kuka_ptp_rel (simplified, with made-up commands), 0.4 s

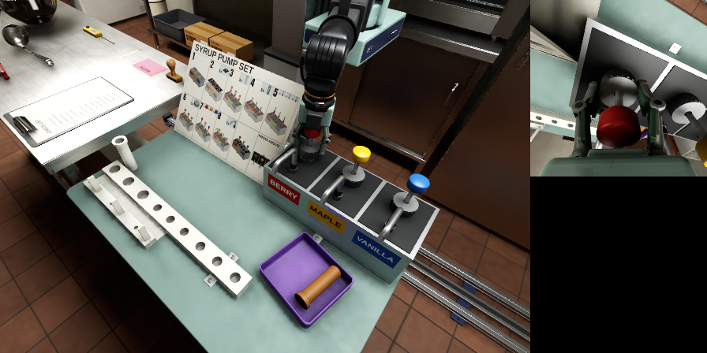R joints 70 90 68 68 0 -90 -6, 250 -563 161, 0 0 -100, 90 43 0, 51. Torso joints 705. Base. Camera 497 -1040 634, -42 52 -75, 76 65 2

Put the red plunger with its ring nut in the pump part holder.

PTP_REL {A1 0.00, A2 0.36, A3 0.0, A4 0.0, A5 -0.01, A6 -0.36, A7 -0.78}
GRIP(40.1)
